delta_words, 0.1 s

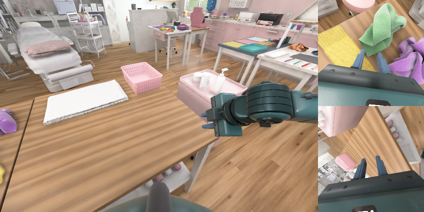R 159 315 297, -20 81 55, 0 56 -83, 28. L -822 442 265, -58 75 33, 38 -11 92, 36. Base. Head 0 40. Camera 1283, 0 64 77, 100 0 0

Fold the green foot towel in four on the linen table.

R right 0 L left 7 down 4 away 4 tipnear 4 cw 4 tipleft 2 B500500500
